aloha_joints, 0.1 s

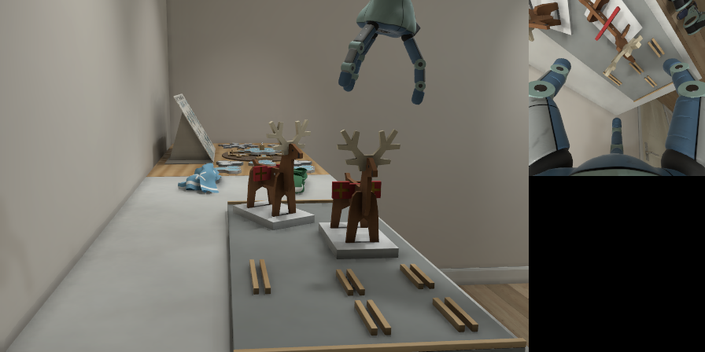R joints 39 3 91 16 70 -147, 395 -248 314, 22 2 -98, -25 97 -4, 138, tips 0 -77 147, 67 39 146, -66 38 147. Torso joints 230. Camera 612 586 322, -5 -98 -19, -100 5 0
[0.676, 0.049, 1.593, 0.271, 1.215, -2.564, 0.97, 0.000, -0.077, 0.147, 0.067, 0.039, 0.146, -0.066, 0.038, 0.147, 0.230]

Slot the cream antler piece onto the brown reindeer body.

[0.696, -0.060, 1.688, 0.275, 1.237, -2.580, 0.98, 0.000, -0.079, 0.146, 0.067, 0.039, 0.146, -0.067, 0.039, 0.147, 0.230]
